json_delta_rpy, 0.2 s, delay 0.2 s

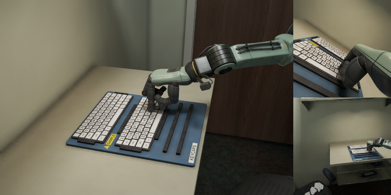R 424 450 30, 29 19 -94, 87 35 34, 0, tips 27 52 97, 23 57 149, 8 52 90, -13 48 80. Base. Camera -91 1157 537, 53 -70 -47, -80 -61 0

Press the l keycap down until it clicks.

{"arm": {"position": {"x": -0.1, "y": -0.8, "z": 12.6}, "index": {"index_x": -0.1, "index_y": 1.4, "index_z": 0.3}}}
